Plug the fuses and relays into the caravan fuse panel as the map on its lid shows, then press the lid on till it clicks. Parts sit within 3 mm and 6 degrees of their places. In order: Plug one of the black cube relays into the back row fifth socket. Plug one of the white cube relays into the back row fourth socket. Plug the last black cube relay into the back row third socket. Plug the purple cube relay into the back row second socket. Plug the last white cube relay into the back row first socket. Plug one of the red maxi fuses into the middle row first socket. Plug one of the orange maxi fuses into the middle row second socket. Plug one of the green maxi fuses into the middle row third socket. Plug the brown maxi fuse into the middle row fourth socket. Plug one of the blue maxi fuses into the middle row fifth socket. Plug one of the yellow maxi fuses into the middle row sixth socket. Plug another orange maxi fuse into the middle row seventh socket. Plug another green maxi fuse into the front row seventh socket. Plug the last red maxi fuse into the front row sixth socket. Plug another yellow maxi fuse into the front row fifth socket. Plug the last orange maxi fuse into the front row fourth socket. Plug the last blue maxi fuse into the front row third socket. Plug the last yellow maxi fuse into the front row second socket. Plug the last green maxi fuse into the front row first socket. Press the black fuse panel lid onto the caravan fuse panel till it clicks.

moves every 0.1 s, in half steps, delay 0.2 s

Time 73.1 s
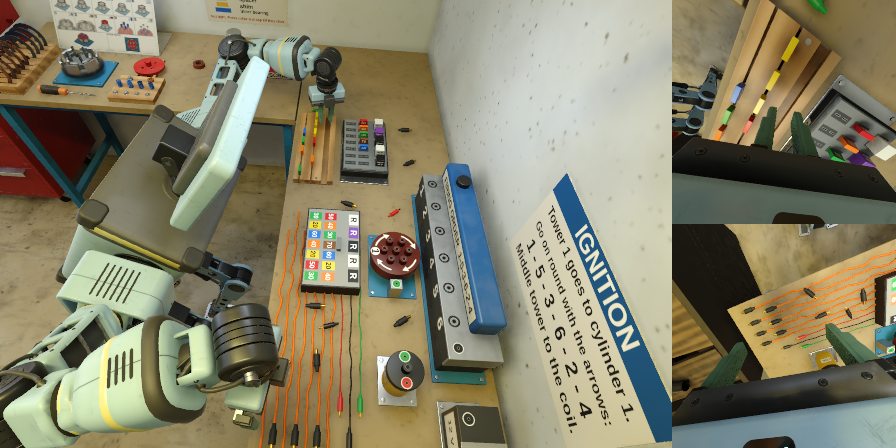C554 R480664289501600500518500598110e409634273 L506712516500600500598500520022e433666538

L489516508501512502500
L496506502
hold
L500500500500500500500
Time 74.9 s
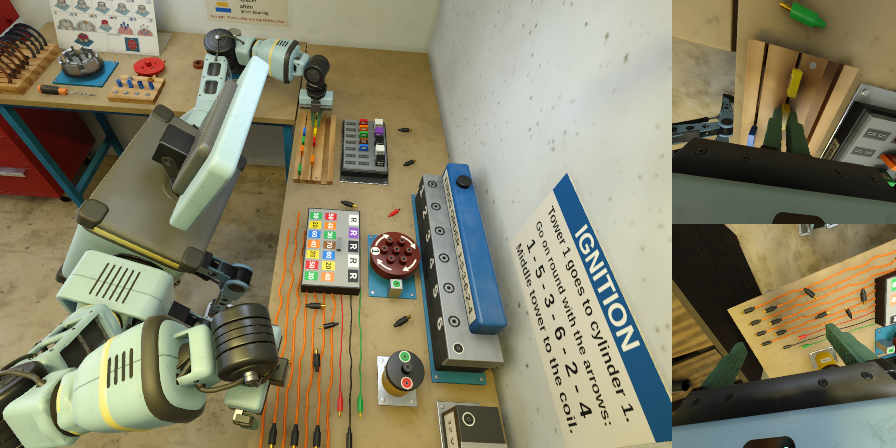C554 R480664289501600499518500598110e409634273 L499722522500600500600500495008e424664538

L522426477500476500500
L532440467500464500500
L537472463500460500500
L539492462498458501500
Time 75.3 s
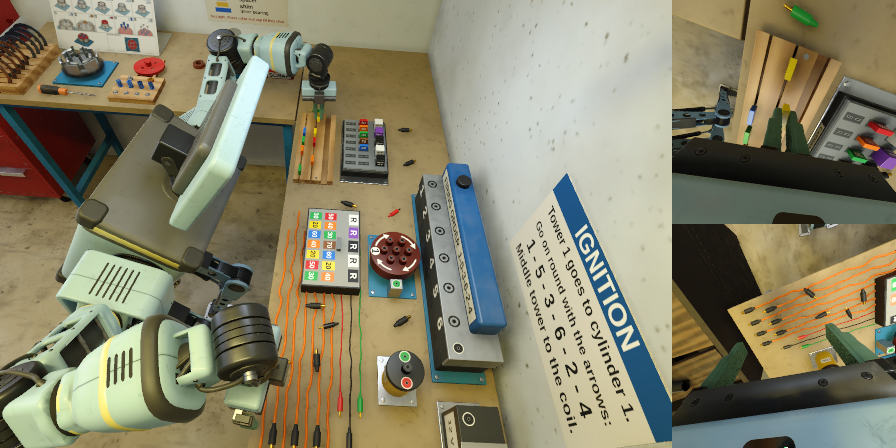C554 R480664289501600499518500598110e409634274 L502710518500600500600500507008e427664538

L539494462500458500500e549496490
L541496458500454500500e540456477
L547496451499448498500e541432465
L553498445499444498500
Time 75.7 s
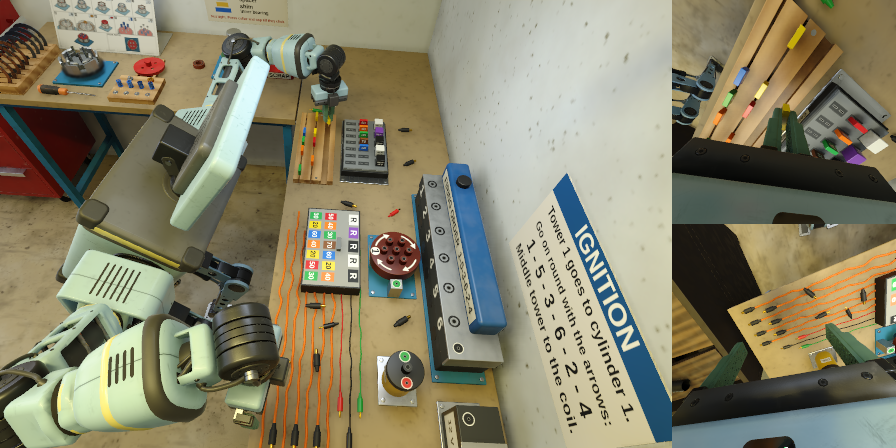C554 R480664290501600499518501598110e409634274 L511707510499600500593500538008e438666537

L558500443499438498500
L570500432499424498500
L580500420499414498500
L583506416499412498500
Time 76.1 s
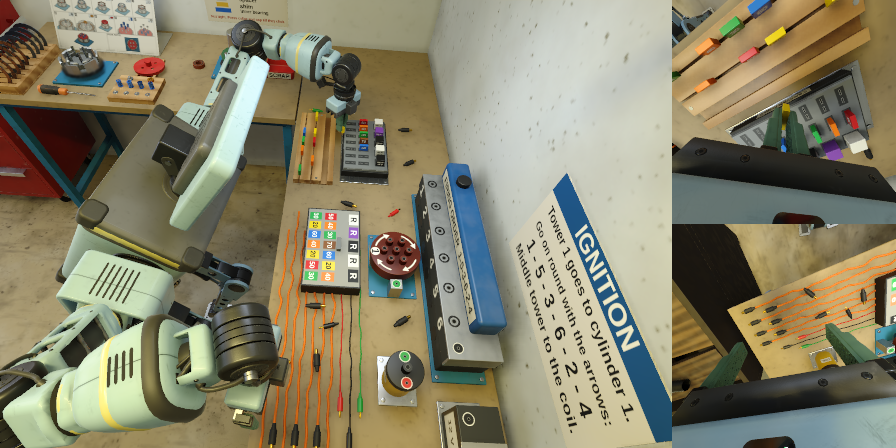C554 R480664289501600499518501598110e409634274 L522707498499600500566500575008e449651528

L575516423499418498500
L549528452499446498500e551502460
L521534480499476498500e526524498
L507532496499492498500
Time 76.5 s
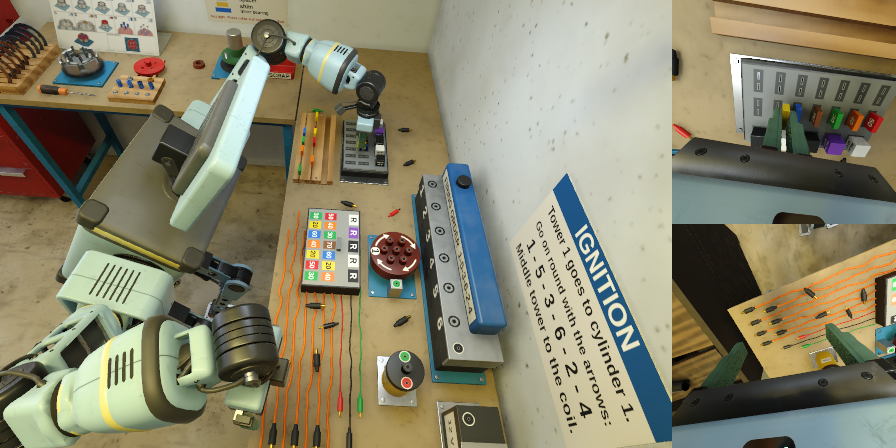C554 R480664289501600499518500598110e409634274 L538710482499600501512500599008e467640510

L502522499
hold
L500508500
hold
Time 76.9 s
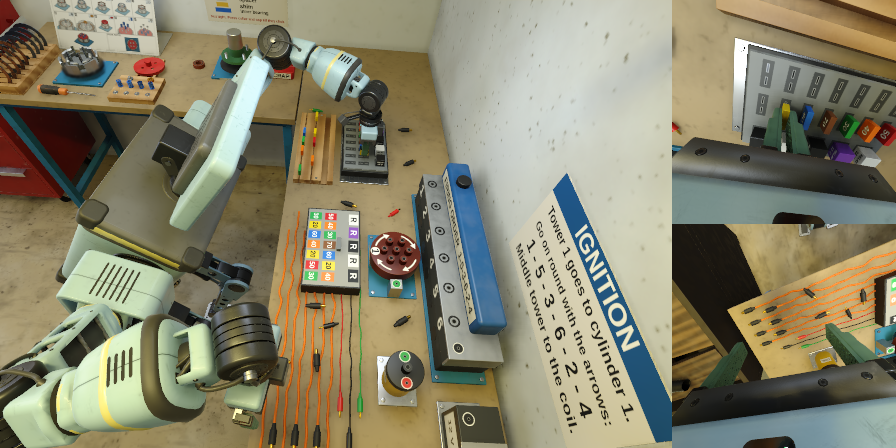C554 R480664289501600499518500598110e409634274 L540715480500600500505500600008e471644509

hold
L500518500
L502530499
L503536501
L503544501
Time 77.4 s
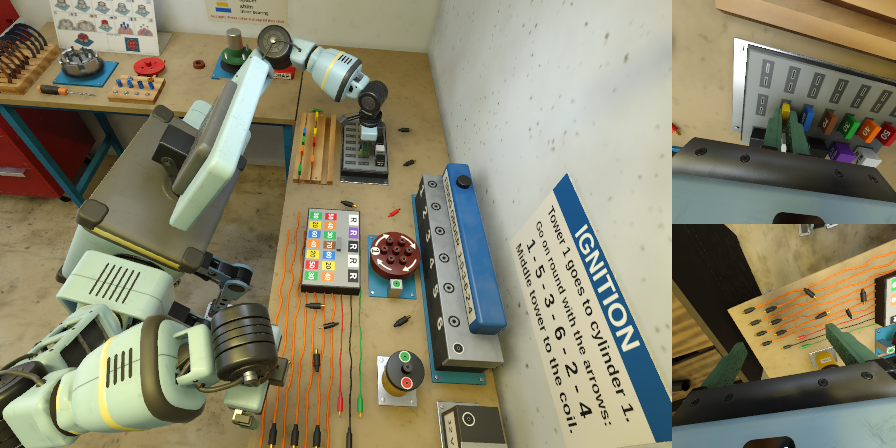C554 R480664289501600499518500598110e409634274 L540716480500600501505499600008e471644509

L501538502
L501536502
L501524502
L501512502
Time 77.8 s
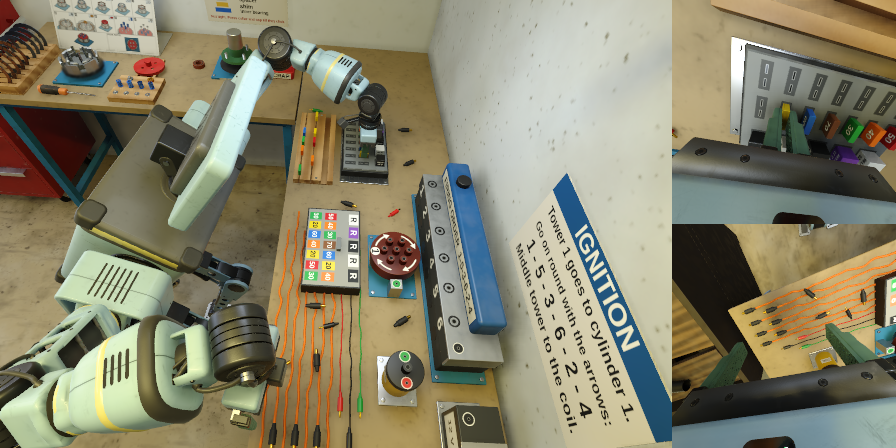C554 R480664289501600500518500598110e409634274 L540717480500600501505499600008e471645509

L502510499
hold
hold
hold
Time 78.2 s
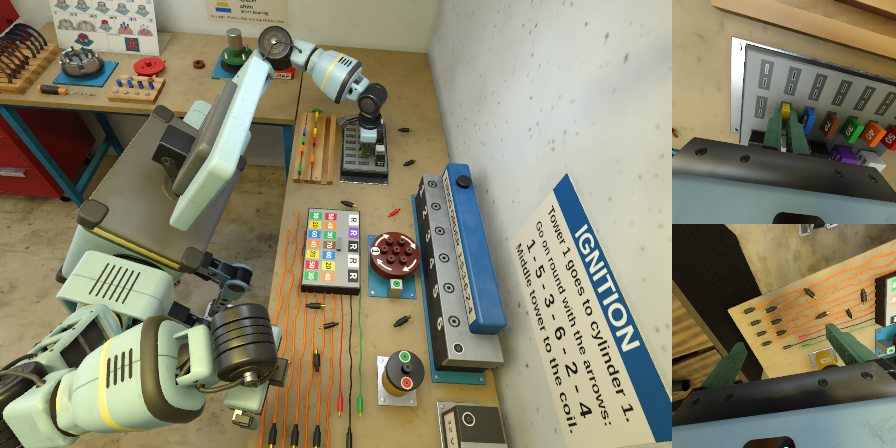C554 R480664289501600499518500598110e409634274 L540717480500600500505500600008e471645510

L502510499500500500510
hold
hold
hold
L499494503
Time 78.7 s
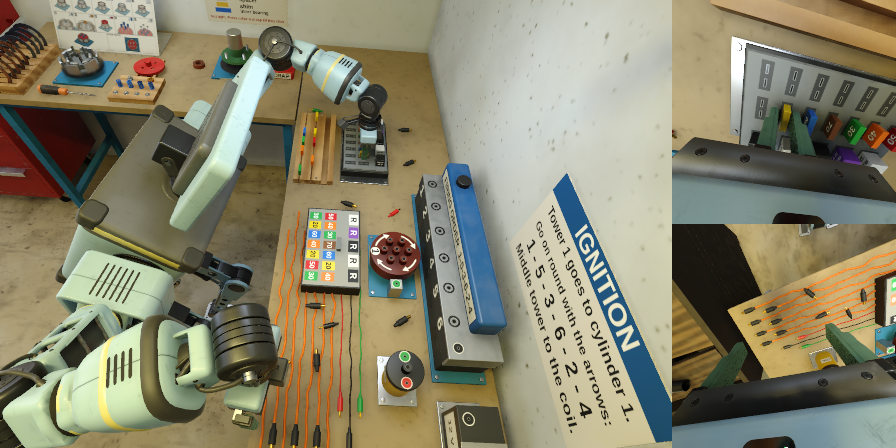C554 R480664289501600499518500598110e409634274 L540718480500600500505500600018e471645509

L499478503
L496464500498506501500
L466458495500536500500
L431464493500570500503
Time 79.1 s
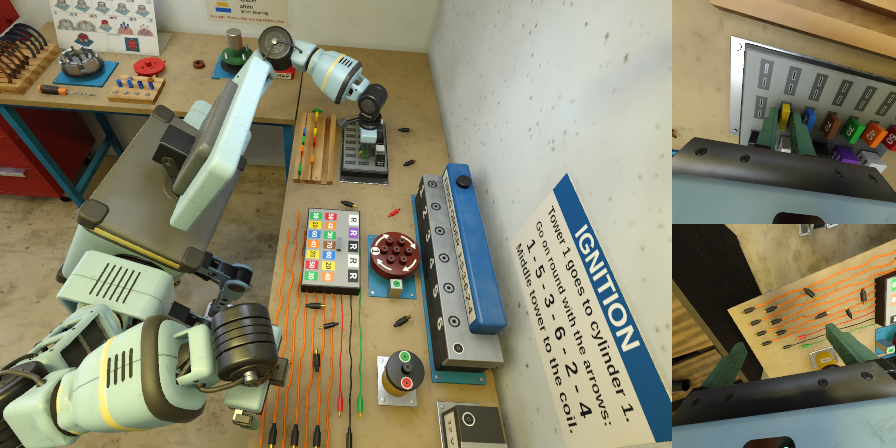C554 R480664289501600499518500598110e409634274 L540717481500600500505500600018e471644510

L410482493500590500500
L403500492501600502500
L400508489501604502500
L401510488500604500500
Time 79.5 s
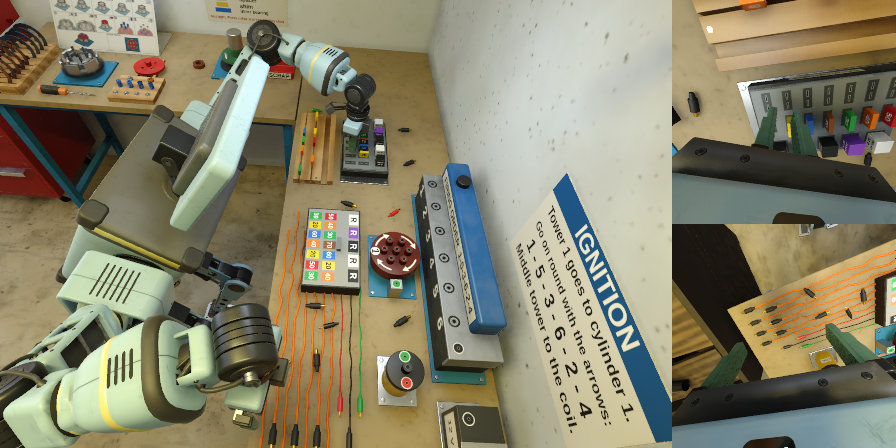C554 R480664289501600500518500598110e409634274 L527710479500600500548500588021e461645518

L402514490500602500500
L410520493501594502503
L435524493501568502500
L464524496501536502500
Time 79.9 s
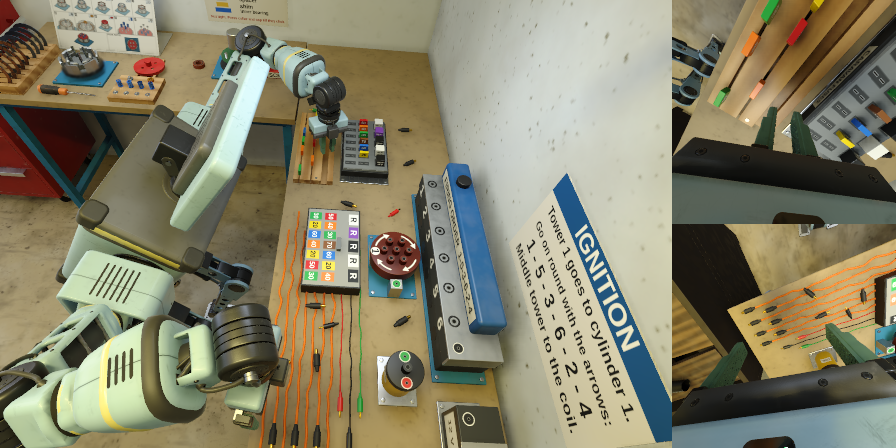C554 R480664289501600500518500598110e409634274 L506711477501600500596499529021e450658531

L486516498501514502500
hold
hold
hold
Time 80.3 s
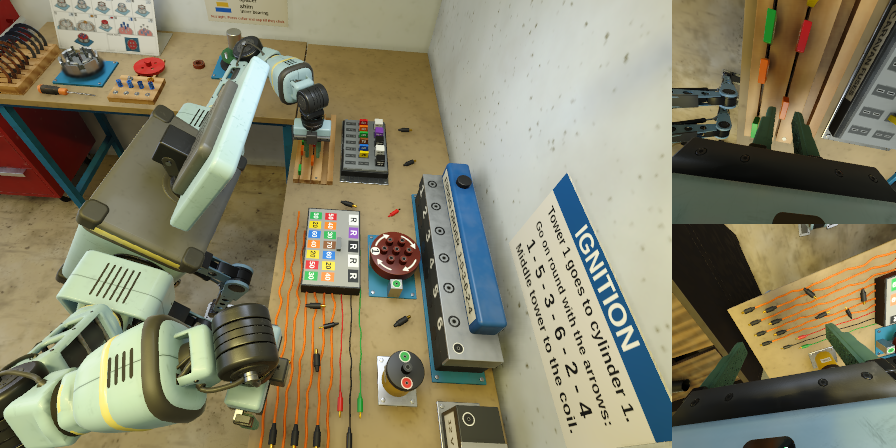C554 R480664289501600500518500598110e409634274 L497716476501600500600499495024e447667535

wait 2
L500510500
L501520502
L501528502
L500528500
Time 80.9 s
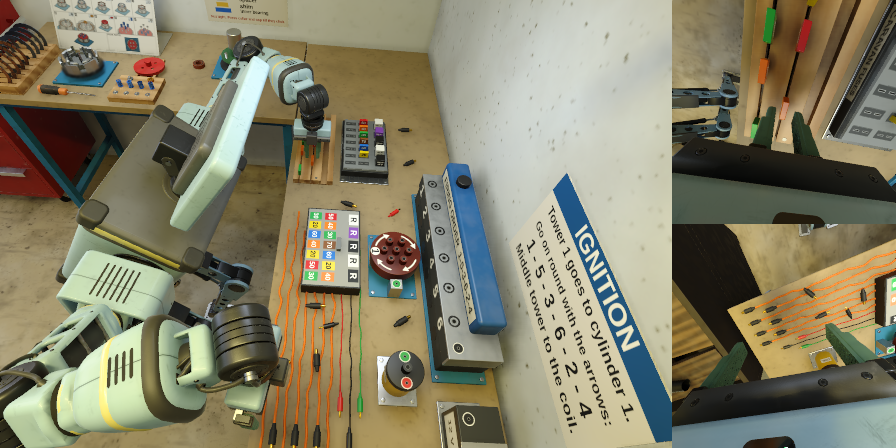C554 R480664289501600499518500598110e409634274 L497717476500600500600500495024e448667535

L500520500
L500510500500500500476
hold
hold
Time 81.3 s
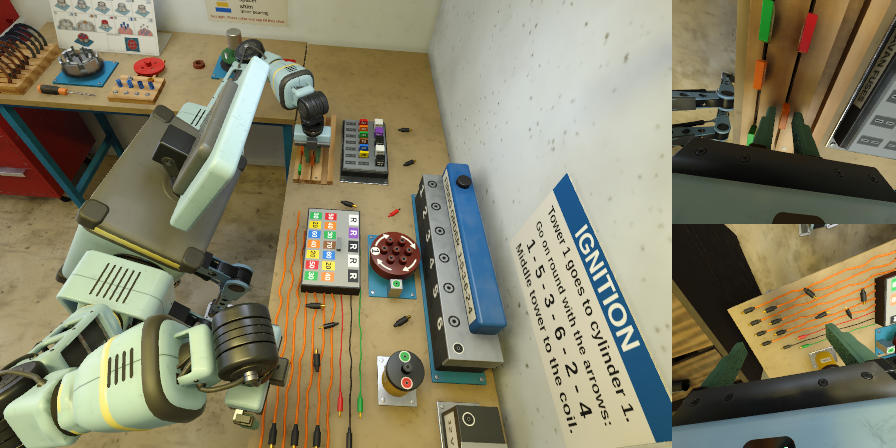C554 R480664289501600499518500598110e409634274 L497722476500600500600500495024e448669536

hold
L500496500
L500480500
L504460500500496500500
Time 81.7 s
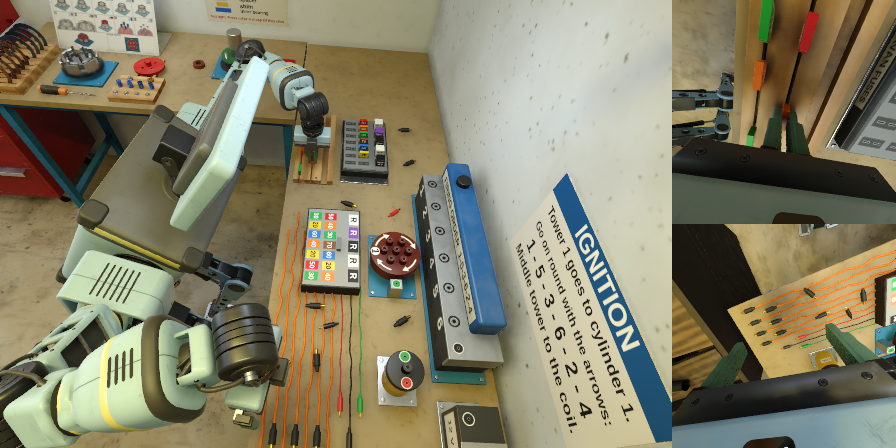C554 R480664289501600499518500598110e409634274 L497722476500600500600500495008e448670536

L526438498500474500500
L549426495500448500500
L572448492500422500500
L592476490500404500500
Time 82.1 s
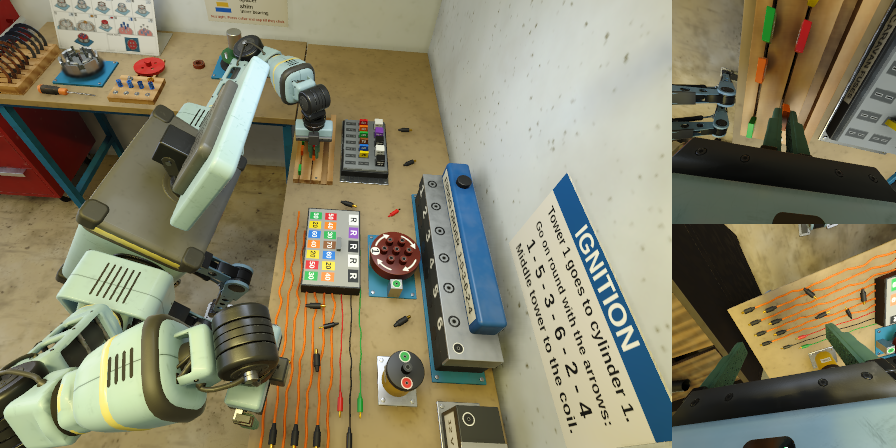C554 R480664290501600499518500598110e409634274 L499714476500600500600500503008e448663534

L599494491498396501500
L602500492499394498500
L599504491501396497500
L595510491499400498500
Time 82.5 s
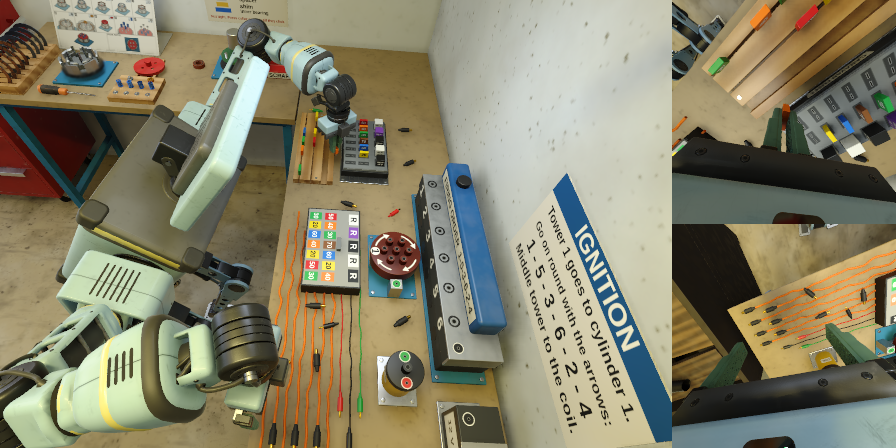C554 R480664289501600499518501598110e409634274 L517707474499600500576501565008e457646521

L573526493499422498500e554506461
L546540498499450498500e540518481
L522538502499476498500e521514493
L505528502e509510500
